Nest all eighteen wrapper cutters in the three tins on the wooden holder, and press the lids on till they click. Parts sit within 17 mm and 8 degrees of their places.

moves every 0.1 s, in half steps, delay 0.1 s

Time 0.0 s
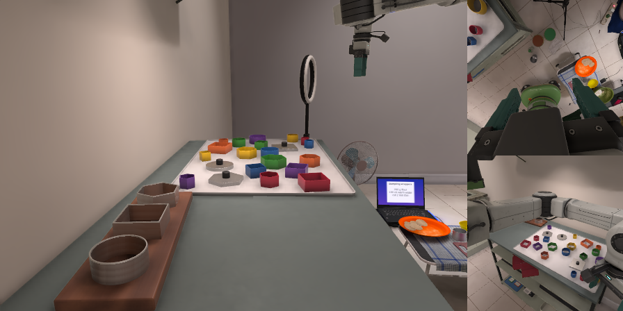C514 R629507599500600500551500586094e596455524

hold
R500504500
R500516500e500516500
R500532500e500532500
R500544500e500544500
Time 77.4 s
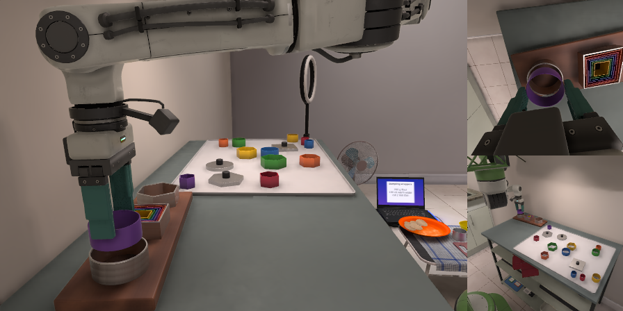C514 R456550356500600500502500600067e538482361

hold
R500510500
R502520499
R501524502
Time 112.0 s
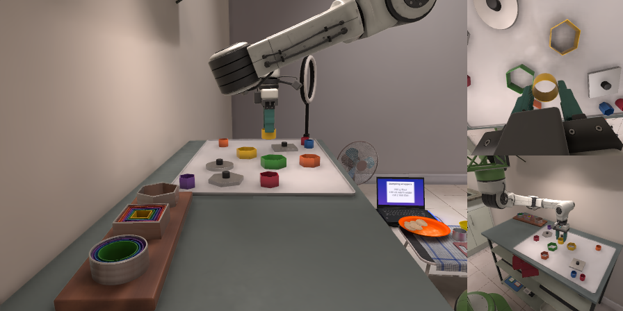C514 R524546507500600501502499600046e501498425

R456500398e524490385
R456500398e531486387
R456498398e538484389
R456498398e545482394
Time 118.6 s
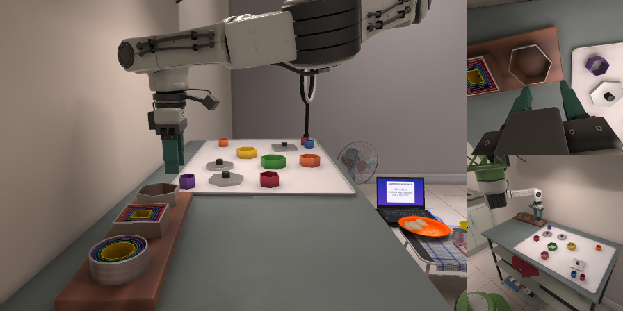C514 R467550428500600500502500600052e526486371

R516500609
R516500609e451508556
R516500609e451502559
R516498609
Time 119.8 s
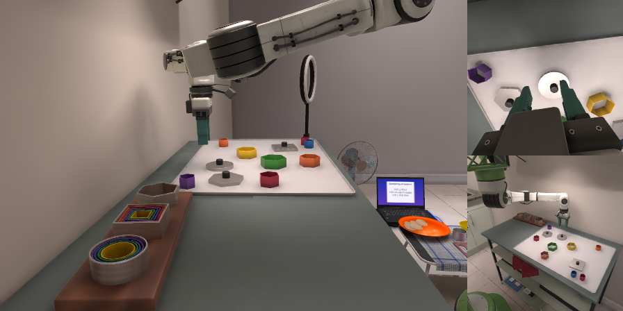C514 R476550498500600500502500600052e499490419

R516498609e484498600
R516498609e489494600
R516500609
R516500609
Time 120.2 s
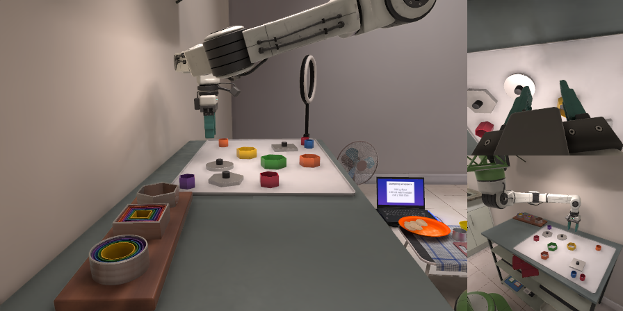C514 R480550521500600500502500600052e497489441

R516500609
R516500609e514488607
R516500609e521484609
R516500609e530484612
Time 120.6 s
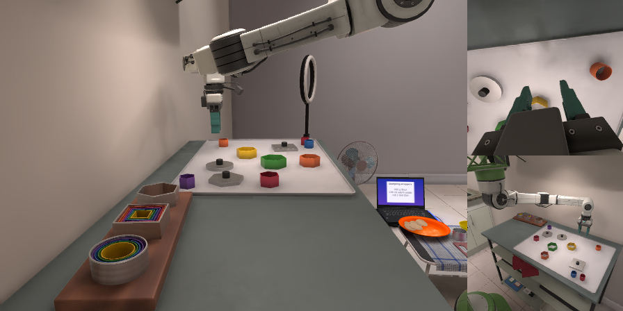C514 R483550545500600500502500600052e500487464

R516502609e541486616
R514508607e552488614
R513524590e557494604
R507538568
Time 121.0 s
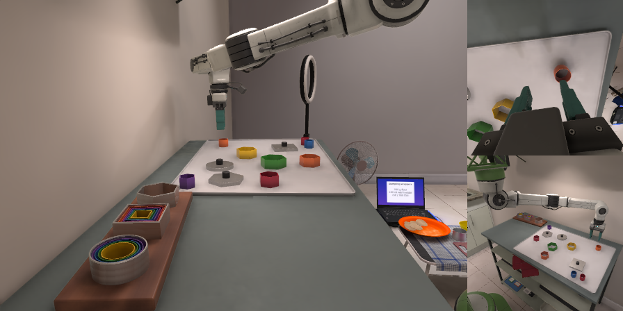C514 R487553567501600500502500600052e511485489

R503542540
R502538517
R498524504
hold
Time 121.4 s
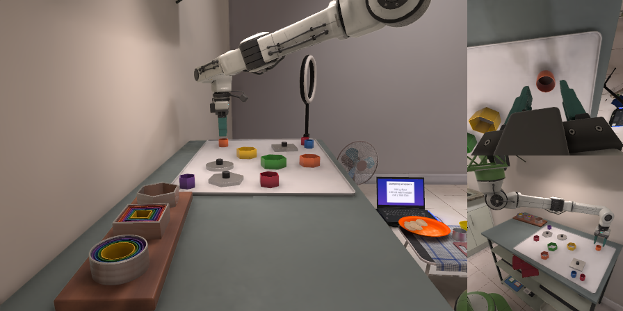C514 R487560572500600500502500600052e518487497

hold
R499498498
R499500498
R500512500
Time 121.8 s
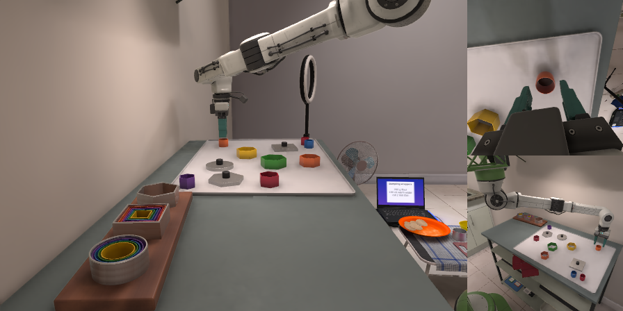C514 R487560572500600500502500600052e518487497

R500524500
R500526500
R499518498
R500508500
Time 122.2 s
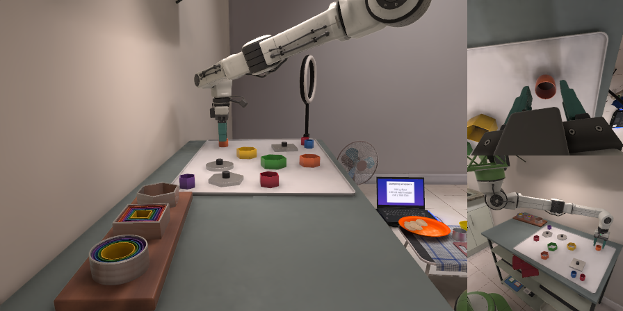C514 R487565572500600500502500600052e520489498

hold
hold
R500498500500500500482
hold
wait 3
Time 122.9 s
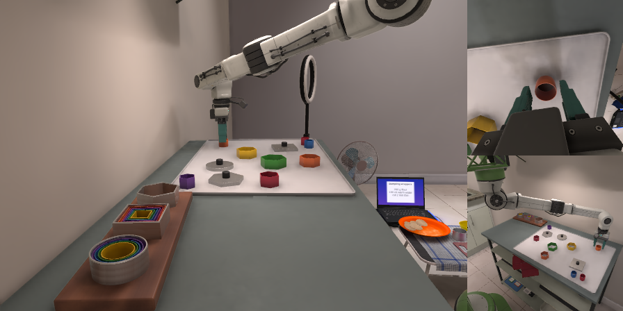C514 R487565572500600500502500600042e520489499

hold
R500496500
R500474500500500500494
R500448497
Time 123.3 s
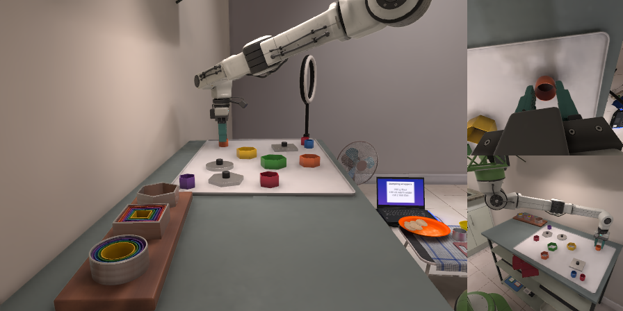C514 R487563572500600500502500600038e519488498

R499428487
R496422471
R491436439e440482420
R489462409e435494392
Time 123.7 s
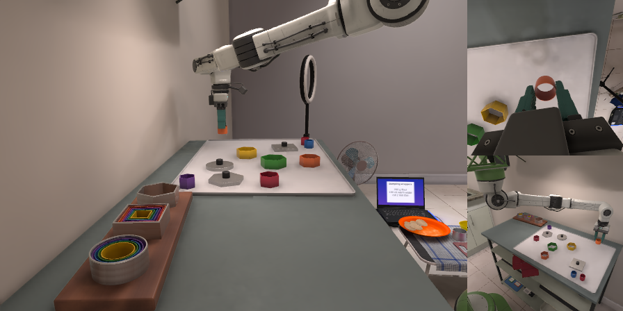C514 R486549566499600500502500600038e509483486

R486484390
R486494387
R483500387
R483502387e476512388
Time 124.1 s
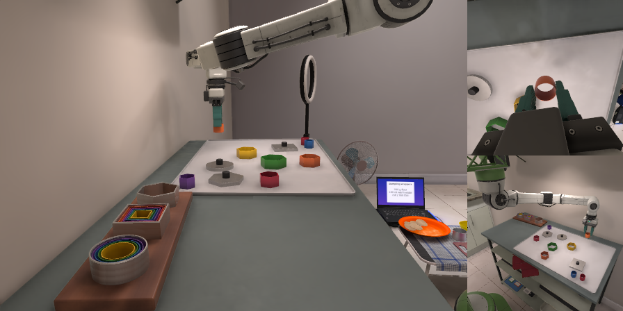C514 R483546542499600501502499600038e499486461

R486502387e483508390
R486498387e490506392
R484500388e497508394
R483500387e504506395
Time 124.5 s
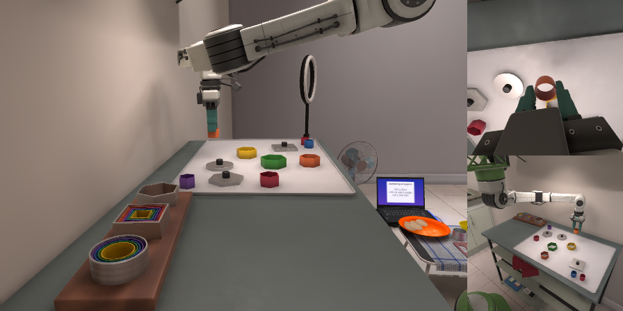C514 R479546519500600501502499600038e497488437

R484500388e510504396
R484498388e515502399
R484500388e522502401
R484500388e527500404
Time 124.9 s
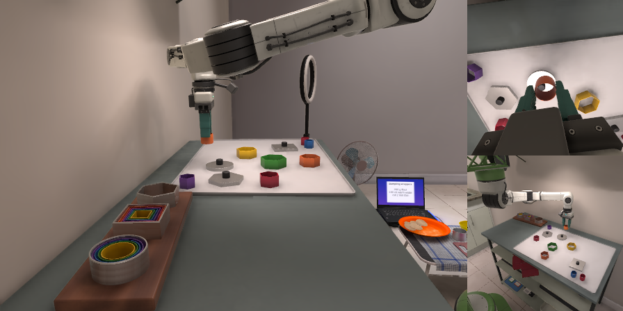C514 R476546495500600500502500600038e500489415

R484500388e531500408
R484500388e536498410
R484498388e539496415
R484498388e543494419
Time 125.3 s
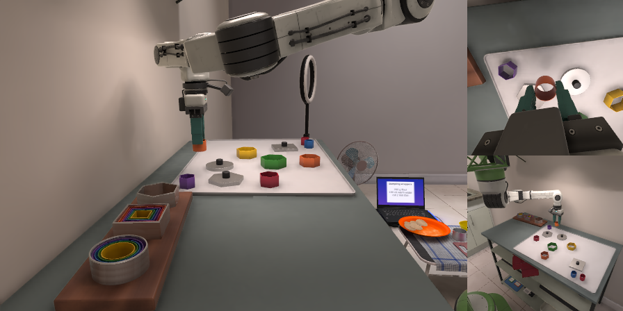C514 R472547471500600500502500600038e507488396

R484498388e544494426
R484500388e547494429
R486500390e548492434
R484498388e551490437
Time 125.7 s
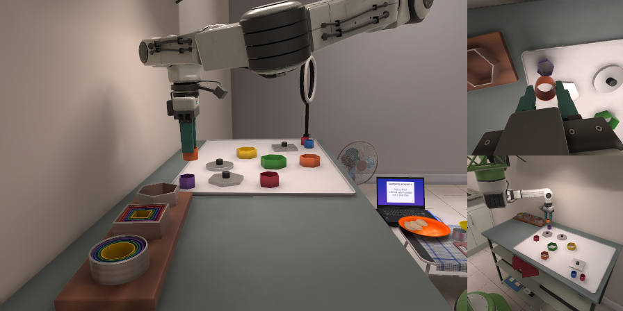C514 R469547447500600500502500600038e518487380

R484498388e549494446
R484500388e547490451
R483500390
R484498388
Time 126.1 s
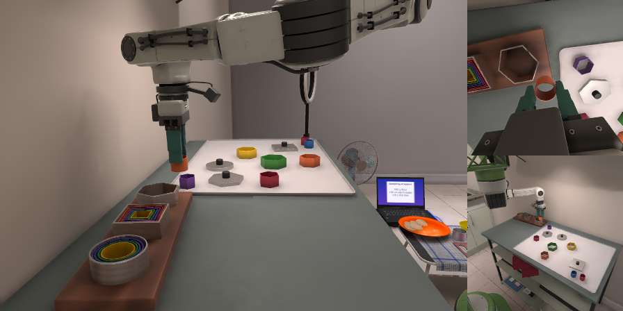C514 R466547423500600500502500600038e528485369

R484498388
R484498388e537488470
R483498390e531486475
R484498388e527488479
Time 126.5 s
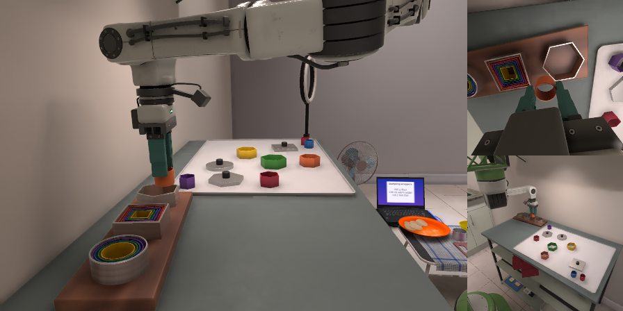C514 R462546399500600500502500600038e536483363

R486500390e522492483
R486500390e518492487
R484500388e509490492
R484500391e505490496
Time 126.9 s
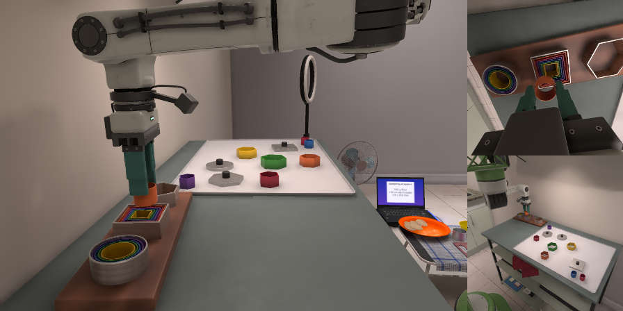C514 R459546375500600500502500600038e540482360

R485502401
R487508416
R491516441
R495520464
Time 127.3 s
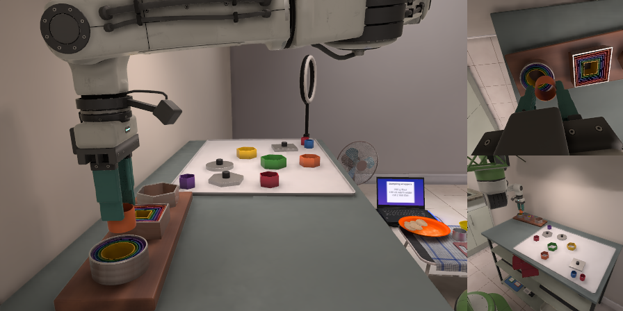C514 R456548357500600500502500600038e538481361

R498514483
hold
hold
hold
R500508500
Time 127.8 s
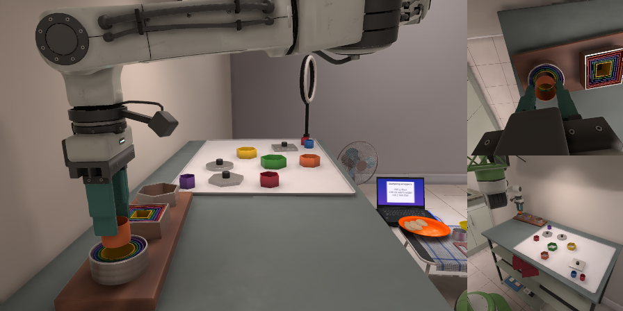C514 R456550355500600500502500600038e538482361

R500516500
R500522503
R500520503
R500520500
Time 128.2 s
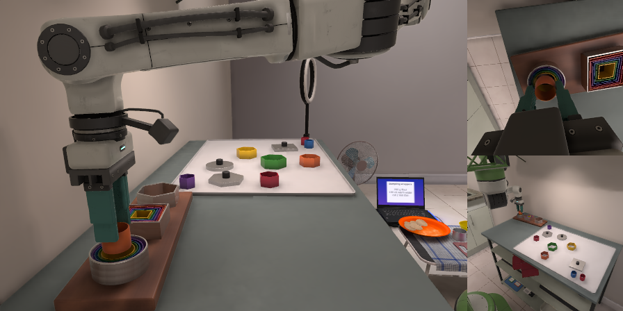C514 R456554355500600500502500600038e537485362

R500520500
R500518500
R500512500
R500506500
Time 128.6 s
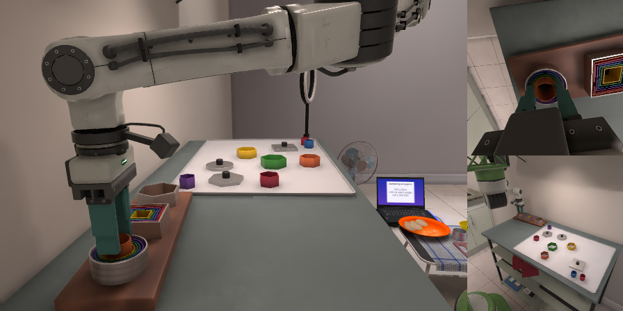C514 R456558355500600500502500600038e537487363

hold
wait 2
R501498502500500500510
R501498502500500500506
hold
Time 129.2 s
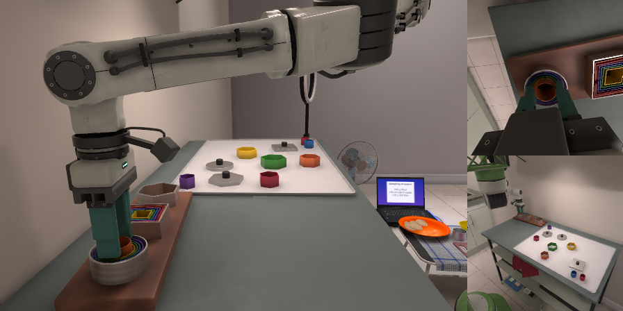C514 R456558355500600500502500600038e537487363

hold
hold
hold
hold
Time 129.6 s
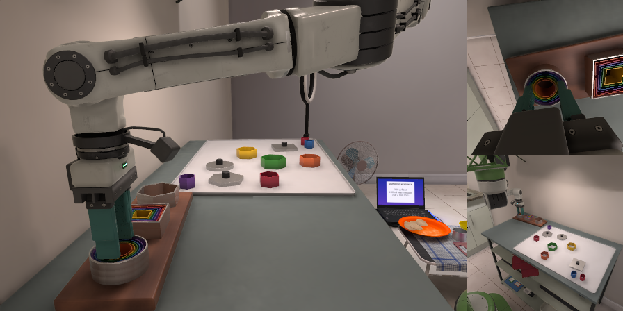C514 R456558355500600500502500600044e537487363

hold
R503486503
R505464509e511476488
R514454528
R529462554
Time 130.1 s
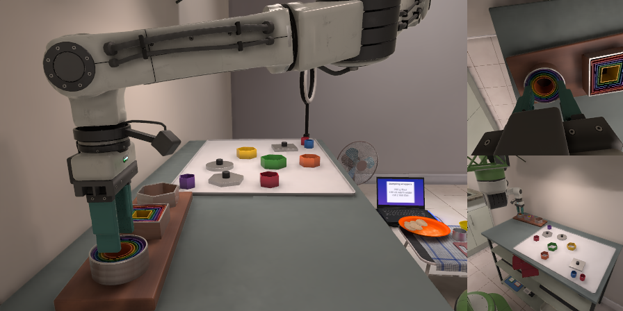C514 R457553357500600500502500600044e539483360

R543478579
R551490594e539508481
R554500601e531508486
R554502604e522508491
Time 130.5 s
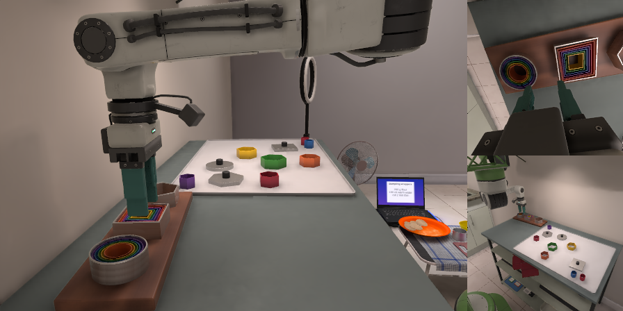C514 R466549374500600499502501600044e547484356

R554500604e517512495
R554500604e510514499
R554500604e504516502
R554502604e494512505
